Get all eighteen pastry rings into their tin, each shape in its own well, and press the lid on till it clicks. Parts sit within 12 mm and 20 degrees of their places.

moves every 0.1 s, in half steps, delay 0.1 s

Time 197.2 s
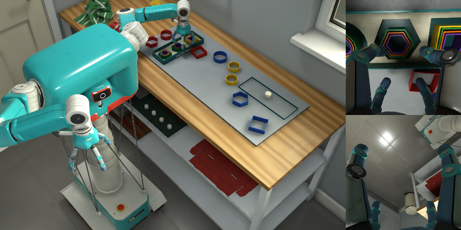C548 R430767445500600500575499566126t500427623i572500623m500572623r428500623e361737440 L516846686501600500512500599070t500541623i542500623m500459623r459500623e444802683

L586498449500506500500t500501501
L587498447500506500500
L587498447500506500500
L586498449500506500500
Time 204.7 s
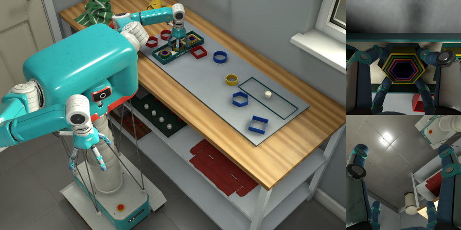C548 R430767445500600500575500566126t500427623i572500623m500572623r428500623e361737440 L505854693500600499509501600063t500538623i538500623m500462623r462500623e434806678

Lt500504500i503500500r496500500
L500496500
L500480500t500501500
L501458498i501500500m500499500
L516456482500502500500m500499500r499500500
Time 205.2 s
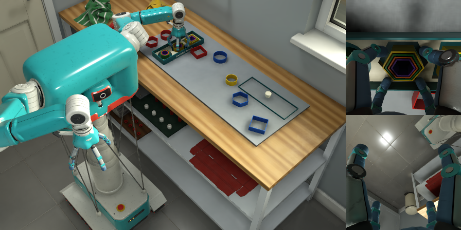C548 R430767445500600500575500566126t500427623i572500623m500572623r428500623e361737440 L505850693500600499509501600067t500541623i540500623m500460623r460500623e434804679

L538466461500504500500
L558480441
L571490426500504500500e573520506
L576496422
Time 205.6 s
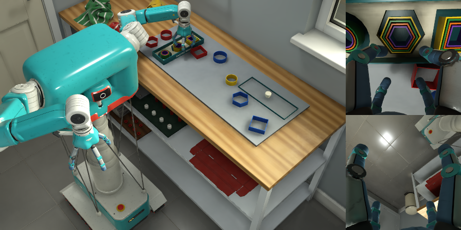C548 R430768445500600500575499566126t500427623i572500623m500572623r428500623e361737440 L516846681500600499512501599068t500541623i541500623m500459623r459500623e445805682

L577498420500504500500
L577498420500504500500e592500500
L577498420500504500500e594486499
L577498420500504500500e596486493
